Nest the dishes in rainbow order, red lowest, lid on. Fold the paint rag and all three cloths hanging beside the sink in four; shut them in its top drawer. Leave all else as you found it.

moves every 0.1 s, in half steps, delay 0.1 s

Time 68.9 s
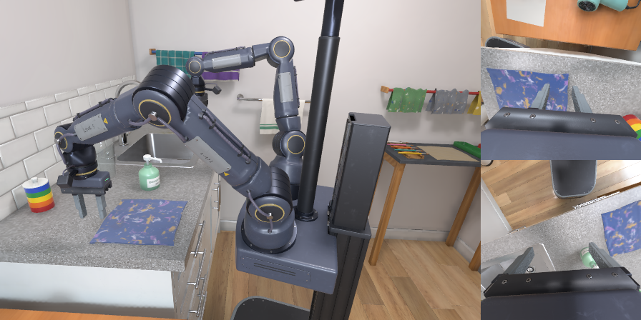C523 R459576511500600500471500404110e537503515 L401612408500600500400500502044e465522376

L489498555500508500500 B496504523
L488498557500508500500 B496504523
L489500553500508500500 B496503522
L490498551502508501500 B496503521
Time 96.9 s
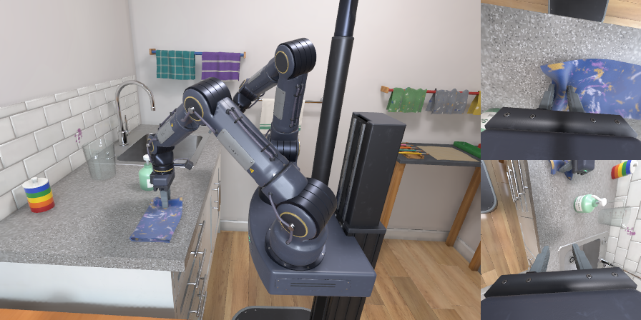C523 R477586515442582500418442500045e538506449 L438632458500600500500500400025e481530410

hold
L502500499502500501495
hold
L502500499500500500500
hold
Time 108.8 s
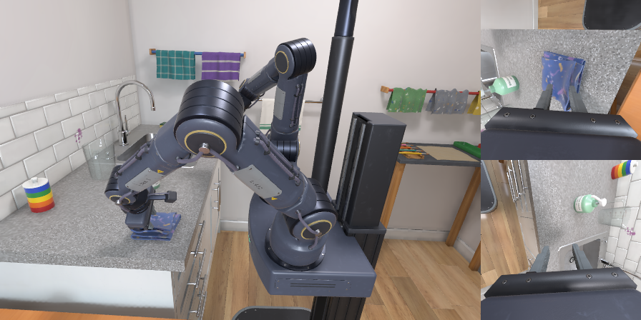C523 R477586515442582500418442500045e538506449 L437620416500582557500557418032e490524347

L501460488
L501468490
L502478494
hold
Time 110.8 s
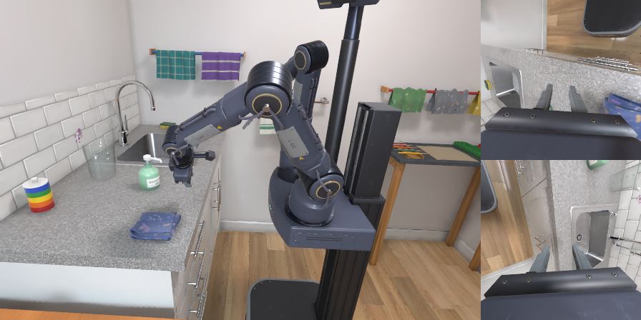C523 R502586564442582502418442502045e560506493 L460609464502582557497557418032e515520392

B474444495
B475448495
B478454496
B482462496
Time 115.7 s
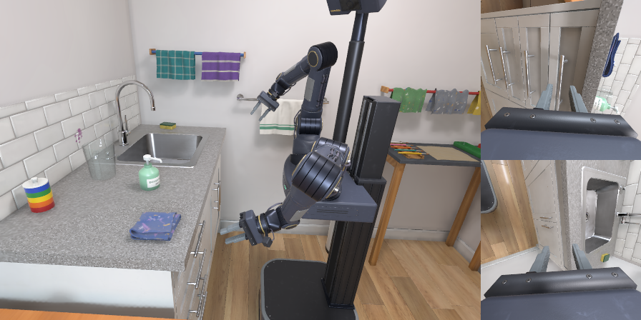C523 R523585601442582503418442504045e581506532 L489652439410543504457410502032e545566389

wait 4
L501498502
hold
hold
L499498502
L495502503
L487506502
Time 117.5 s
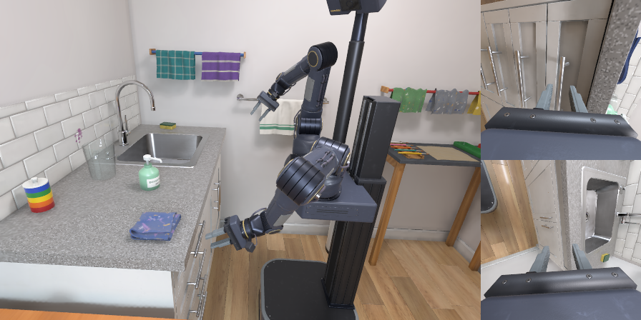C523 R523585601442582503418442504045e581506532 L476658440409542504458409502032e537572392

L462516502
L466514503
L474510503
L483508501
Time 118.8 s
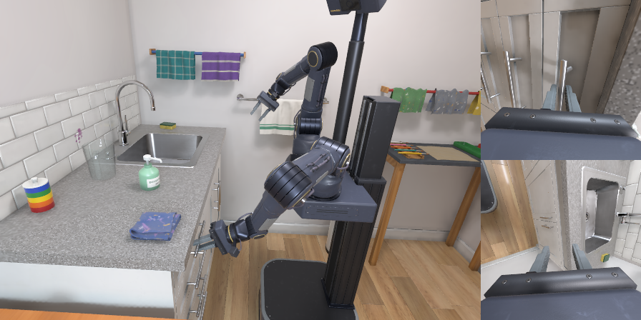C523 R523585601442582503418442504045e581506532 L464664441410542504458409502012e531576395

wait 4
L508498500
L515498500
L527498499
L538498498
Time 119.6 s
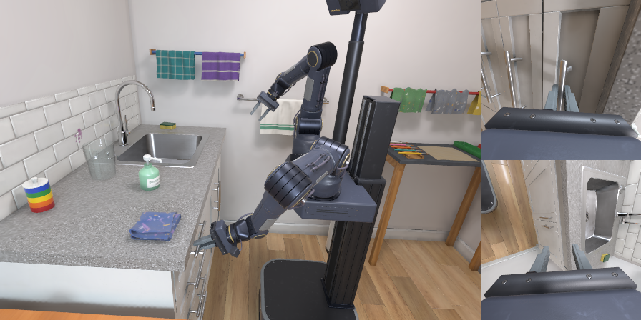C523 R523586601442582503418442504045e581506532 L465664441410542504458409502012e531576395

L551498498
L557498497
L559498498
L559498498
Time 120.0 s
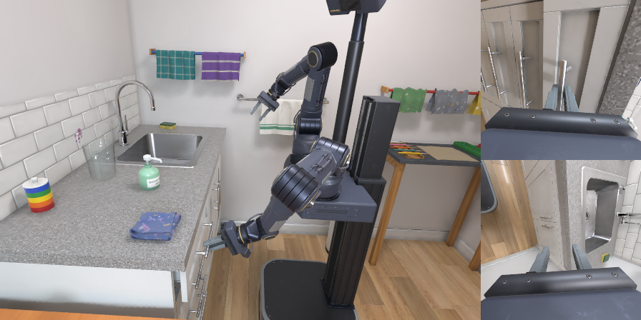C523 R523585601442582503418442504045e581506532 L473664440409542504458409502012e535577392

L561498497
L563498497
L561498497
L561498497
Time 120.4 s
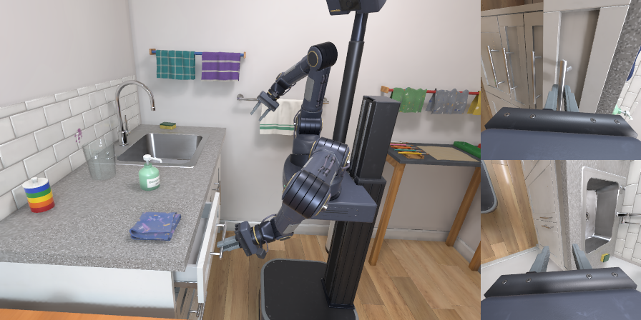C523 R523585601442582503418442504045e581506532 L487664440409542504458409502012e541578389

L563498497
L561498497
L563498497
L561498499
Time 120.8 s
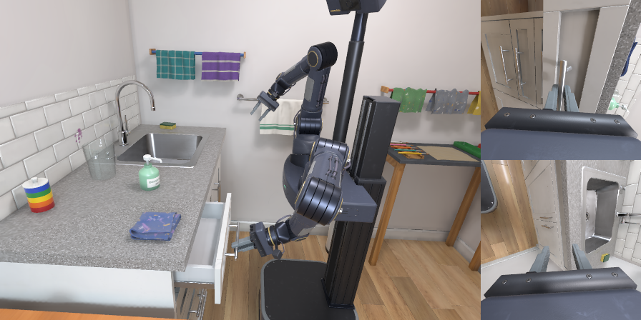C523 R523585601442582503418442504045e581506532 L498664439409542504458409502012e548581386

L561498497
L559498498
L557498497
L552498498
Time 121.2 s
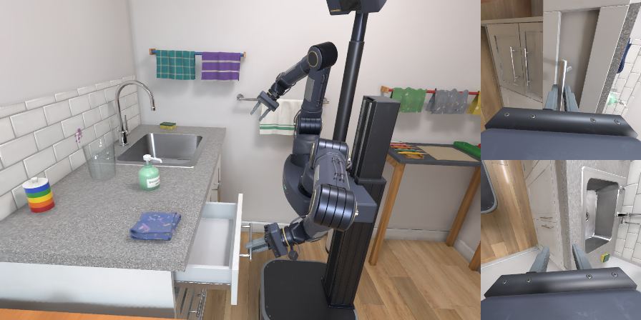C523 R523585601442582503418442504045e581506532 L512664439409542504458409502012e555583383

L546498499
L538498498
L535498500
L535498500
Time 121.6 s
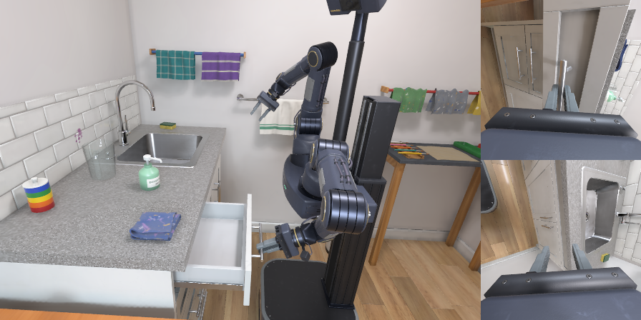C523 R523585601442582503418442504045e581506532 L521664438409542504458409502012e562585381

L535498500
L535498500
L534498499
L535498500
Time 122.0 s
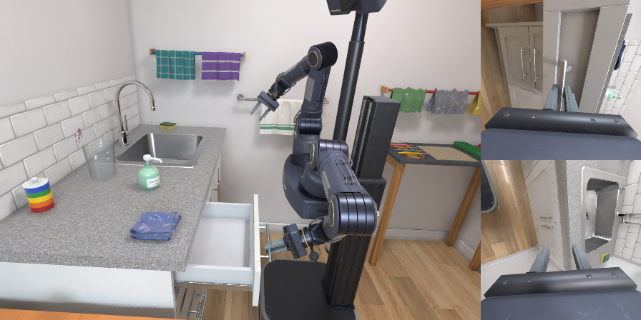C523 R523585601442582503418442504045e581506532 L528664438409542504458409502012e566586381

L535498500
L535498500
L534498499
L532498499
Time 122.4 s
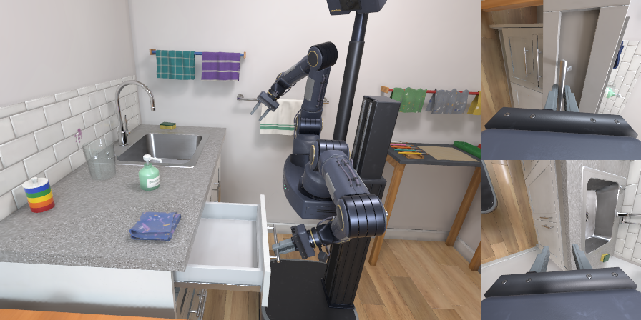C523 R523585601442582503418442504045e581506532 L534664438409542504458409502012e571587380

L525498499
L519498499
L510498501
hold
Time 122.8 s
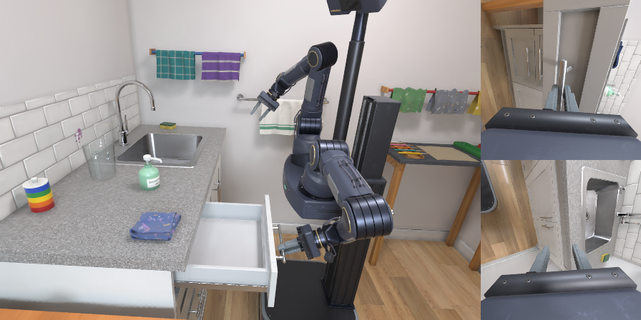C523 R523585601442582503418442504045e581506532 L539664437409542504458409502012e575587380

hold
L508498500500498500504
L515498500
L521498500
L523498500
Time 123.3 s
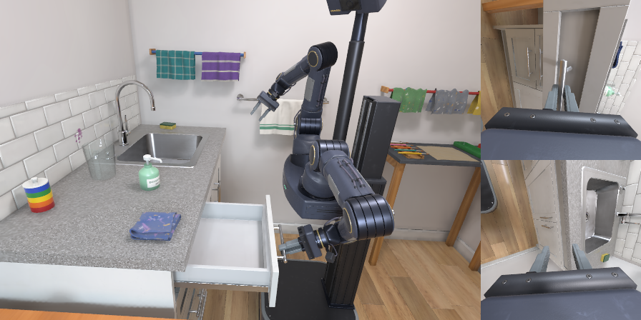C523 R523585601442582503418442504045e581506532 L540664437409542504458409502012e576587380

L523498500
L523498500
L523498500
L523498500
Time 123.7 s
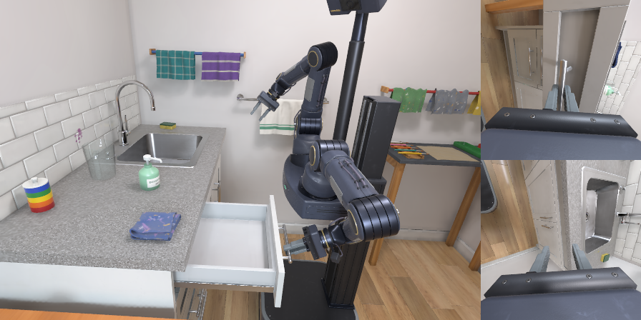C523 R523585601442582503418442504045e581506532 L544664437409542504458409502012e579588380

L521498500
L521498500
L521498500
L518498501
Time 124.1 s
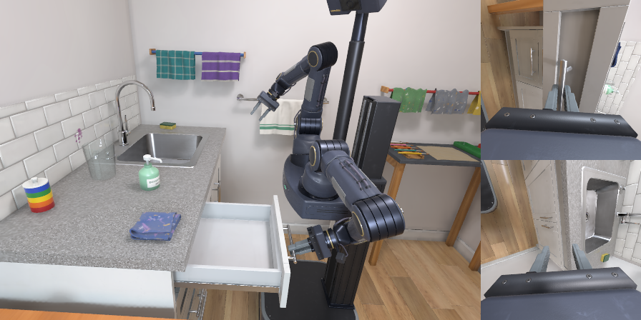C523 R523585601442582503418442504045e581506532 L548664437409542504458409502012e581588380

hold
L504498501
hold
hold
L502498501500500500524
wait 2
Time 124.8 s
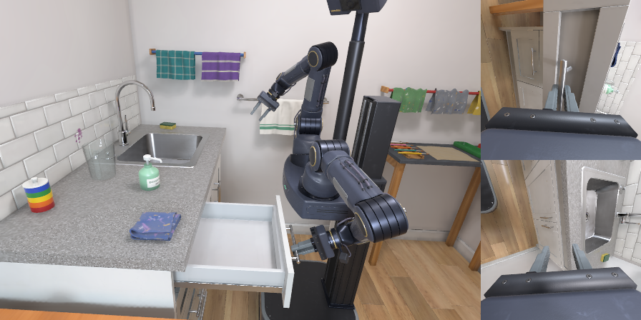C523 R523585601442582503418442504045e581506532 L550664437409542504458409502012e583588380

hold
hold
hold
L504498501500500500494
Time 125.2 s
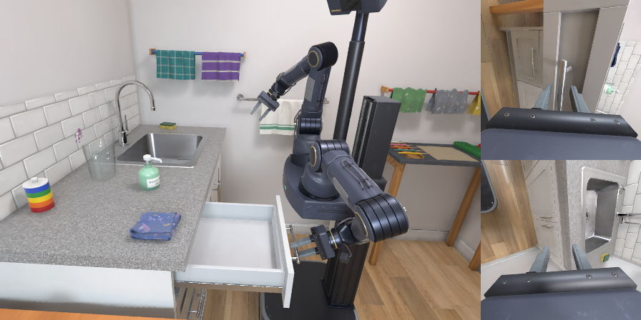C523 R523585601442582503418442504045e581506532 L551664437409542504458409502036e583588380

L512494501
L521490500
L525486499
L523480494500500500506
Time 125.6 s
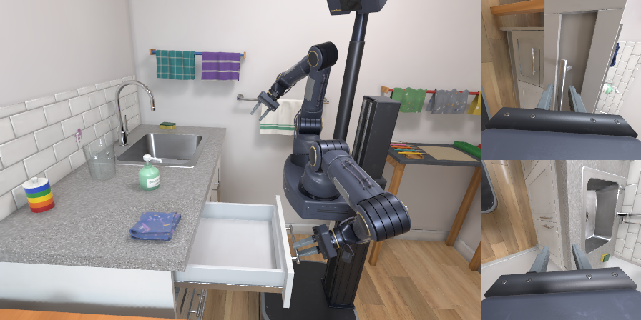C523 R523585601442582503418442504045e581506532 L553663437409542504458409502030e584587380

L515472485
L503460476
L496448463
L492436454
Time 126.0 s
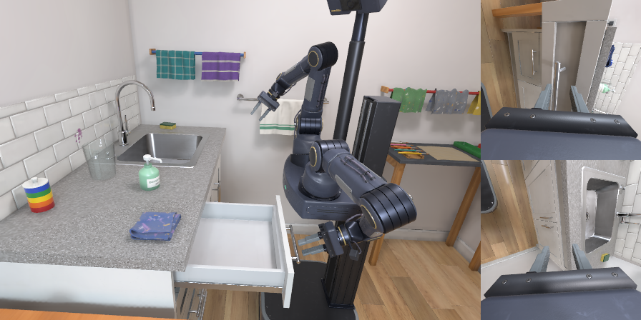C523 R523585601442582503419442504045e581506532 L556657433409542504458409502036e585579380

L489430449
L484424448500500500504
L479420450
L473418457500500500505
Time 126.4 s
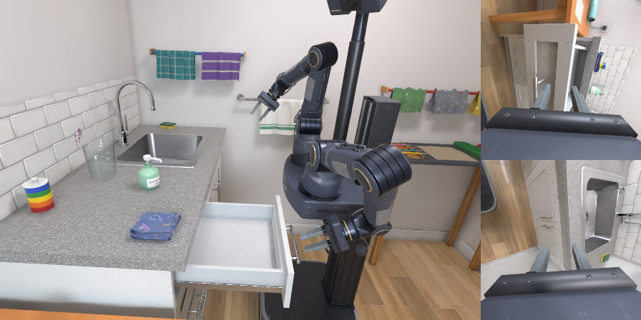C523 R523585601442582503419442504045e581506532 L554645424410542504458409502040e577555384

L467418464
L464420467499498502505
L465424469
L470436475499500502503
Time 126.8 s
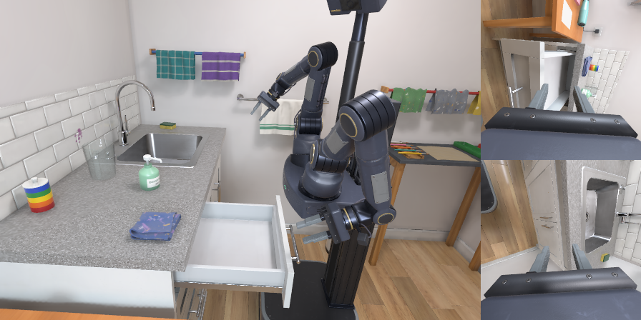C523 R523585601442582503419442504045e581506532 L548628415410543504457410501050e570530399

L477446479
L483460485
L489474488
L493482494
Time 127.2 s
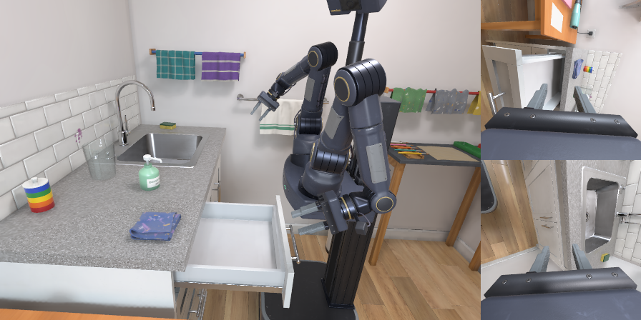C523 R523585601442582503418442504045e581506532 L542614409409542504458409501053e570516414

hold
L500498500
hold
hold
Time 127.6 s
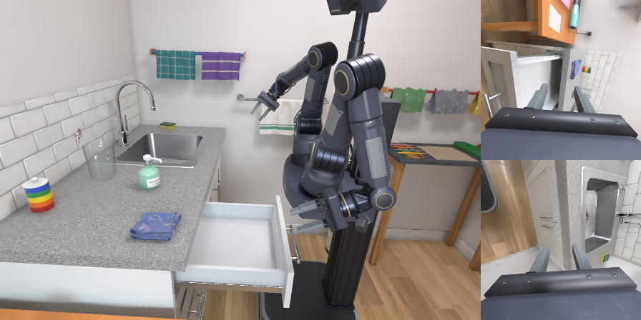C523 R523585601442582503418442504045e581506532 L541612408409542504458409501053e570514417

hold
R501498502 L501498502
R501490502e500490500 L501488502e499488502
R501474502e500474500 L501474502e499474502
R501464502e500462500 L501464502e500464500
